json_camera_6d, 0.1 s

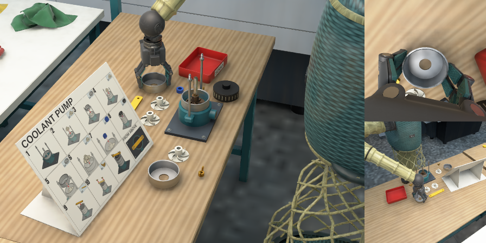R -102 -145 2001, -1 79 61, 98 -12 17, 90. Camera 1131, 0 -79 -61
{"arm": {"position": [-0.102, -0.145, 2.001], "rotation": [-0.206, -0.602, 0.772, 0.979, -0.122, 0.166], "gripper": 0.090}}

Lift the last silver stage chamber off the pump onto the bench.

{"arm": {"position": [-0.102, -0.143, 2.003], "rotation": [-0.205, -0.603, 0.771, 0.979, -0.120, 0.166], "gripper": 0.112}}
